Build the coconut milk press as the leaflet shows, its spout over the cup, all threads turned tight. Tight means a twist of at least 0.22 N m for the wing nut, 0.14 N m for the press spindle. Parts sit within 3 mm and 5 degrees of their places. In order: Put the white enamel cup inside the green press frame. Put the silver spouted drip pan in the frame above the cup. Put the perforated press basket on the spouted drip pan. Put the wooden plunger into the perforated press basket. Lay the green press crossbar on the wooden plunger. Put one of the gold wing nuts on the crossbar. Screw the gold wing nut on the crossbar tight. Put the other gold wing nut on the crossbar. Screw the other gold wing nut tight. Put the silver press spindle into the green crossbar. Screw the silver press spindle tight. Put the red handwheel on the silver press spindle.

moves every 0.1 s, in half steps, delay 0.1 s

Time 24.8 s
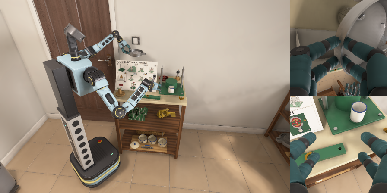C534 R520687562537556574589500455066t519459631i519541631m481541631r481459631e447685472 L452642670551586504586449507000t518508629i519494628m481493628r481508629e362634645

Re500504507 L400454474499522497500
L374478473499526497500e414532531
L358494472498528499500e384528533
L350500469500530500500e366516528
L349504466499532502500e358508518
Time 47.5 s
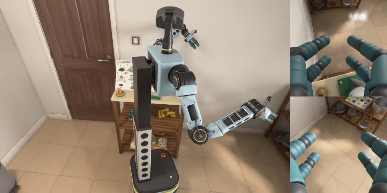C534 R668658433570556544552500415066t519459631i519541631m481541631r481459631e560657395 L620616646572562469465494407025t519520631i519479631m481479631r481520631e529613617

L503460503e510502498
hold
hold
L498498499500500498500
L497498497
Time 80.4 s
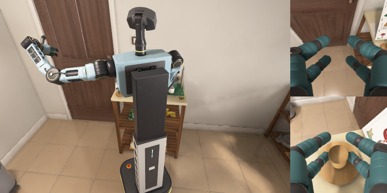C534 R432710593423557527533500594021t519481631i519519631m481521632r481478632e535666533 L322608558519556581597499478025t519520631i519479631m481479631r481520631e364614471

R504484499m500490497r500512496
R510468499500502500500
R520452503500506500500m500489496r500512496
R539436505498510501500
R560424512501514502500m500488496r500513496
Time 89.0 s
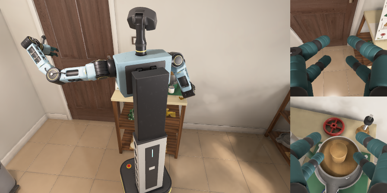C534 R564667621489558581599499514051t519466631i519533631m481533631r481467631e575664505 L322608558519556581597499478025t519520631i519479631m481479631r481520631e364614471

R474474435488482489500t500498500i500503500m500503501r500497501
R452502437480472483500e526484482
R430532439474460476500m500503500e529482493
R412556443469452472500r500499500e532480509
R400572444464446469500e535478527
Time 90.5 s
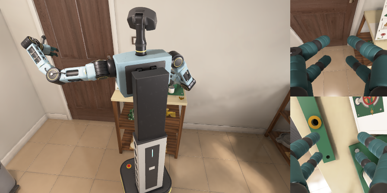C534 R510700584490599512536492593055t519465631i519536631m481536631r481464631e574658534 L322608558519556581597500478025t519520631i519479631m481479631r481520631e364614471

R447542470480470483500e457486565
R469528480486480489500e471488544
R486514489e485492525
hold
hold
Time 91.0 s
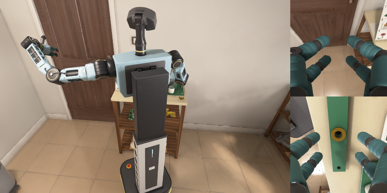C534 R501708579500600500518500598055t519465631i519536631m481536631r481464631e568656542 L322608558519556581597500478025t519520631i519479631m481479631r481520631e364614471

hold
R502506499
R502514499
R502528499
R502540499
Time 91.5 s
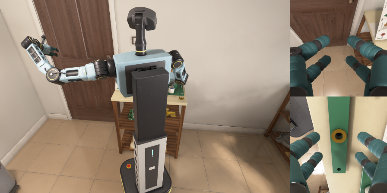C534 R501710579500600500518500598055t519465631i519536631m481536631r481464631e568656542 L322608558519556581597499478025t519520631i519479631m481479631r481520631e364614471

R502550499
R502554499i500499500m500499500r500501500
R504550499t500504499i500494499m500494499r500506499
R504542499502500501500t500505500i500495500m500495500r500505500
R504528499t500505500i500495500m500495500r500505500
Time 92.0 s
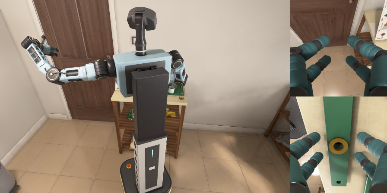C534 R501720580500600499518500598049t519467631i519533631m481533631r481468631e567658541 L322608558519556581597499478025t519520631i519479631m481479631r481520631e364614471

R502518499t500505500i500495500m500495500r500504500
Rt500507499i500489498m500489499r500511498
Rt500502500i500498500m500498500r500502500
Rt500506499i500492499m500492499r500509499
Rt500503500i500496500m500496500r500505500
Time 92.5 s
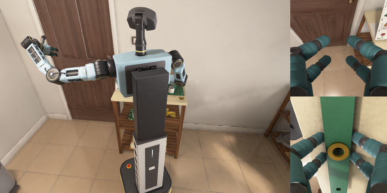C534 R501723580500600500518500598034t519475631i519525631m481525631r481475631e567658541 L322608558519556581597499478025t519520631i519479631m481479631r481520631e364614471

R502500499t500512497i500482495m500482495r500519495
Rt500520493i500470488m500470488r500530488
Rt500521492i500468486m500468486r500533485
Rt500519493i500471487m500471487r500530487
Rt500518494i500473488m500472488r500528488
Rt500517494i500474489m500474489r500527489
Rt500516495i500475490m500474490
Rm500475490r500526490
hold
Rt500515495
R502496499t500520493i500470486m500469486r500532486
R502488499t500521492i500468485m500468485r500533484
R504476501
R509458503e507494504
R521440508e515488508
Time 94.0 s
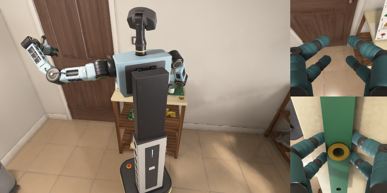C534 R501720580500600500518500598031t519476630i519524630m481524630r481476631e567657541 L322608558519556581597499478025t519520631i519479631m481479631r481520631e364614471

R537422518e524480512
R556410534
R574402547498498499500
R587398555
R595396561
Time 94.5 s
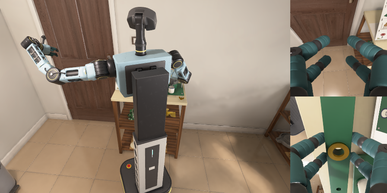C534 R512702587500600500517500598031t519476630i519524630m481524630r481476631e576651544 L322608558519556581597499478025t519520631i519479631m481479631r481520631e364614471

R598394565500498500500e549446517
R601394566
R601394566500496500500
R599394567e540430524
R600396569e535428525
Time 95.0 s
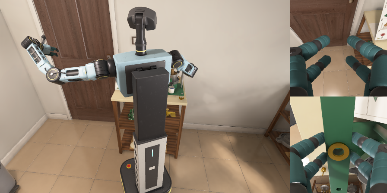C534 R532681601499600500515500599031t519476630i519524630m481524630r481476631e586638547 L322608558519556581597500478025t519520631i519479631m481479631r481520631e364614471

R600396569499498498500e531422526
R598400569e520430525
R598406571502496499500e513434523
R596422570e505444524
R588442566502496499500
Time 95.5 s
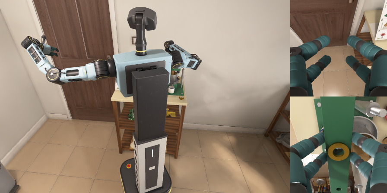C534 R552662617500600499513501599031t519476630i519524630m481524630r481476631e591624552 L322608558519556581597500478025t519520631i519479631m481479631r481520631e364614471

R575464555
R557484544
R535496527501498498500
R519500513
hold
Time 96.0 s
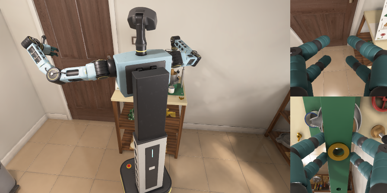C534 R563658626500600499512501599031t519476630i519524630m481524630r481476631e589621555 L323608558519556581597500478025t519520631i519479631m481479631r481520631e364614471

hold
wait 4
R499496496
hold
R498496494
hold
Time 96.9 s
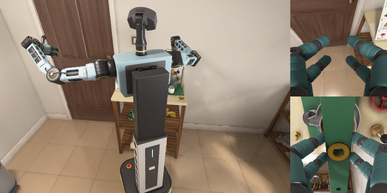C534 R563658626500600500511500599031t519476630i519524630m481524630r481476631e589621555 L322608558519556581597500478025t519520631i519479631m481479631r481520631e364614471

hold
Rt500520493i500467484m500467484
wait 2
R501498498
R499502498
R499504498
R499506496
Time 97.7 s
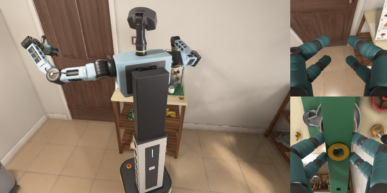C534 R563659626500600500512500599031t519476630i519523630m481523630r481476631e589621555 L322608558519556581597500478025t519520631i519479631m481479631r481520631e364614471

R501508496502500501500
R501508496
R501506498
R501506498
R499506498
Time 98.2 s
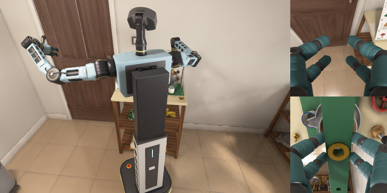C534 R563661626500600501512499599031t519476630i519523630m481523630r481476631e589621555 L322608558519556581597500478025t519520631i519479631m481479631r481520631e364614471

R499508496
R501508496
R501508496
R501508498
R501510498
